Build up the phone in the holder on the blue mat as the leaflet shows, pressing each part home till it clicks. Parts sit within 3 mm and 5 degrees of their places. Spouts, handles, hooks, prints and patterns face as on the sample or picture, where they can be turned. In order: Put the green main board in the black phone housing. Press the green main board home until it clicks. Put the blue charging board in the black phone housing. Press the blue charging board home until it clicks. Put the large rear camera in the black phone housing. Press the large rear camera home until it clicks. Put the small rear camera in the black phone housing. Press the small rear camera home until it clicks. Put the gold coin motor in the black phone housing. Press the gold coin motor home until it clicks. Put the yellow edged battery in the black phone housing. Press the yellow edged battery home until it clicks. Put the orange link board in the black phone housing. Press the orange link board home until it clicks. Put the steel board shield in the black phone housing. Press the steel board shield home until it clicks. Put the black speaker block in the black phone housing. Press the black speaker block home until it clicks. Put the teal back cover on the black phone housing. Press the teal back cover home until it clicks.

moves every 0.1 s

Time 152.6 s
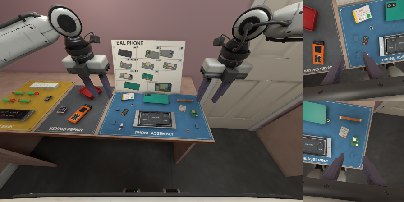C548 R556583321500600500600500495056e609502270 L444583327500600500600500495055e387533281 E500548

R500512502500500500490 L494511491500500501481
R500525504e502514508 L487521481
R501535509500499500500e501522513 L480526472
R502541514 L476526466
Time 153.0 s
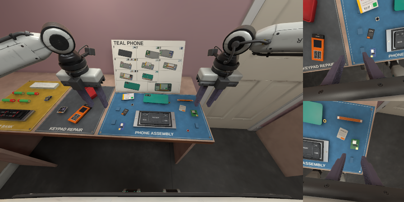C548 R556595324500600499600500495046e610508273 L437592318500600501600501495046e380536274 E500548

R502543516 L480524472
R502539514501499500500 L487519482499499500500
R502532509 L494511491
R501523504
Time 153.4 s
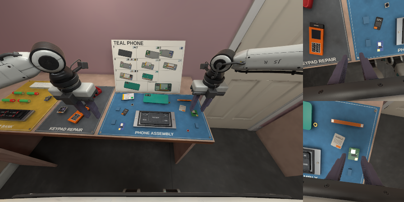C548 R557610329500600500600500496046e607516279 L432598311500600500600500495036e373539265 E500548

R500511502
hold
R500500500
hold
R500501500
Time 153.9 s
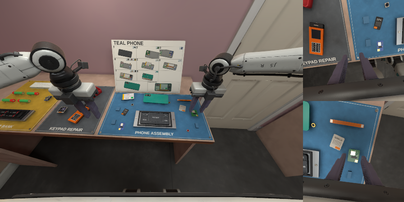C548 R557612329500600500600500496046e607517280 L432598311499600500600501495036e373540266 E500548

R500508500
R500516500
R500516500
R500512500
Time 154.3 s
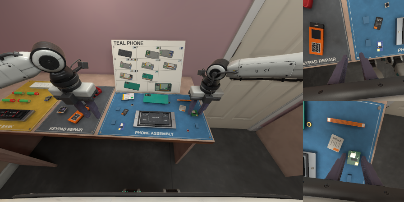C548 R557618329500600500600500496046e606520281 L432598311499600500600501495036e373539266 E500548

R500508500
R500505500
R500503500
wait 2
R500499500
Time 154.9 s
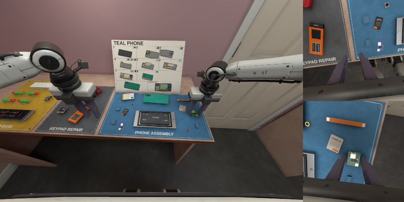C548 R557619329500600500600500496046e606521282 L432598311500600500600500495036e373540266 E500548

R500495500
R500494500
hold
hold
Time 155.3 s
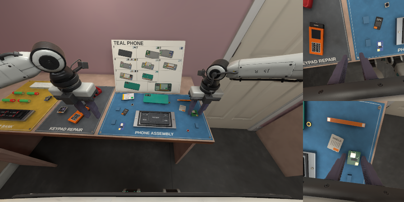C548 R557618329500600500600500496046e607520281 L432598311499600500600500495036e373540266 E500548

R500500501500500500486
hold
hold
hold
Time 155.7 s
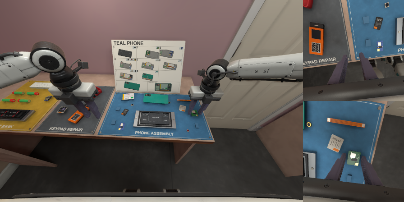C548 R557618329500600500600500496036e606520281 L432598311499600500600500495036e373539266 E500548

hold
hold
R500499500
R500496500500500500495
R499493500
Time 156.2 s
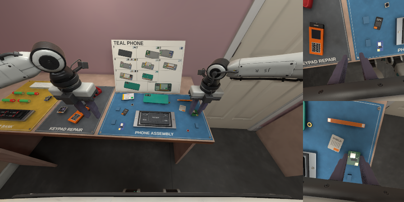C548 R557616329500600500600500496035e607520281 L432598311499600500600501495036e373539266 E500548

R490489498
R479486496
R465486494
R454489492
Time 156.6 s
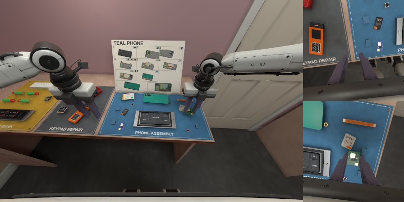C548 R545611327500600500600500496035e602517283 L432598311499600500600501495036e373539266 E500548

R450493492
R449496491e466493517
R449497491e464494516
R449498492e463497515
